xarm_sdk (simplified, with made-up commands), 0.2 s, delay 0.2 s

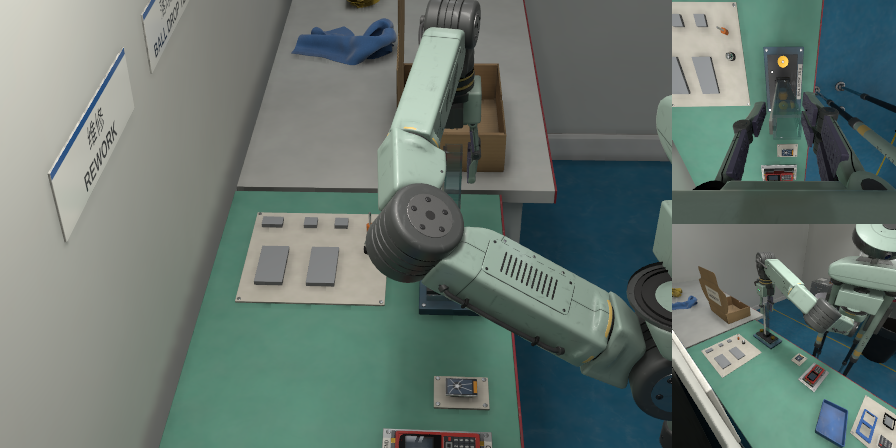R 407 -429 228, -4 -6 -100, -98 22 3, 46. Base. Camera 716 845 1059, -8 -81 -58, -99 13 -4
arm.set_servo_cartesian([407.3, -429.3, 227.8, 178.5, -3.6, -102.6])
arm.set_gripper_position(327)
base.move(0.0, 0.0, 0.0)

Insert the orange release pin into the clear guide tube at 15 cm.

arm.set_servo_cartesian([403.4, -446.9, 226.7, 179.1, -2.2, -102.1])
